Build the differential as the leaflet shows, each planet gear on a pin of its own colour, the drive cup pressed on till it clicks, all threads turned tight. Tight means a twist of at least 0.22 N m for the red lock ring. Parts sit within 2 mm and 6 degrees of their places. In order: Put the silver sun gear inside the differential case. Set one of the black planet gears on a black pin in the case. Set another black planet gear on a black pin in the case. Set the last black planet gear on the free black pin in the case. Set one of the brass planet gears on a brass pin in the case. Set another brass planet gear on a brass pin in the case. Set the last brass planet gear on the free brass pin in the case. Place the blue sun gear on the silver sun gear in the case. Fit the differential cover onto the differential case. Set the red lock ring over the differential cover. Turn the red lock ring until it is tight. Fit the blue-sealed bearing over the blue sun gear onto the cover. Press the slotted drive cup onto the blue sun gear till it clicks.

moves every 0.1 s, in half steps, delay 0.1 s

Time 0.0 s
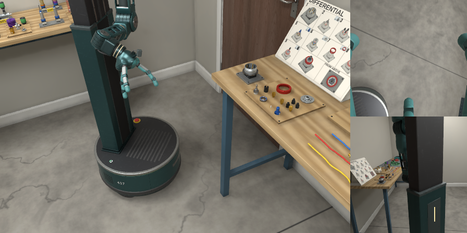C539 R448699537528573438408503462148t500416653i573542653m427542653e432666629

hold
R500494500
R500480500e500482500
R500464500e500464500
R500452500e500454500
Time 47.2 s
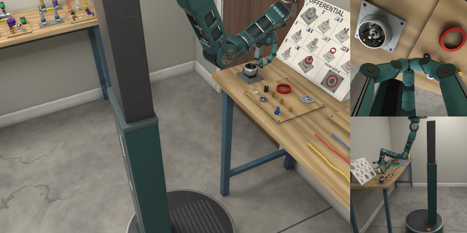C539 R575686560501600499537499407004t500491652i509505652m490506652e528644507

R464514580502474502500
R476526554502476500500
R488528526502480500500
R496516508
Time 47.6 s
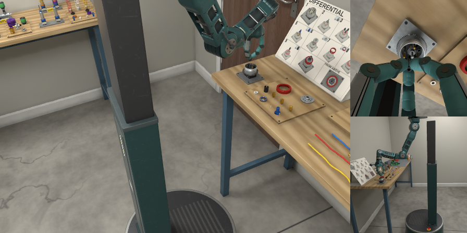C539 R567689576500600499553499415004t500491652i509505652m490506652e529641516

hold
hold
hold
R500500500
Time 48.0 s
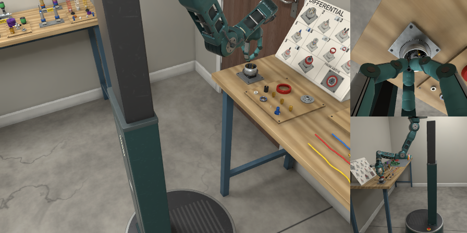C539 R566691577500600500557500418004t500491652i509505652m490506652e530641517

R500502500
R500506502
R500508502
R500510500
R500510500
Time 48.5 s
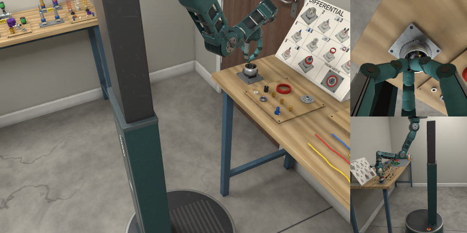C539 R566692578500600500557500418004t500491652i509505652m490506652e530641517

R500510500
R500508500m508494495
R500510500
R500510500
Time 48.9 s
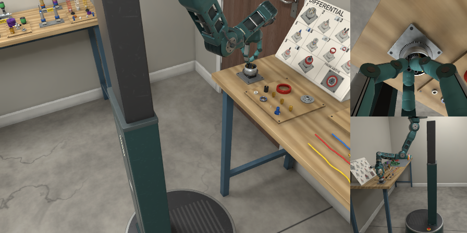C539 R566694578500600500557500418004t500491652i509505652m490506652e530641517

R500510500
R500506500
hold
hold
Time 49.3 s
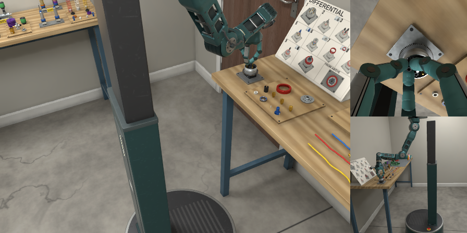C539 R566696578500600500557500418004t500491652i509505652m490506652e530641517

Rt500504498i494497497m506496497
R500498500t500501499i498499499m502498499
Rt500499500i501500500m499500500
Rt500499500i501501500m499501500
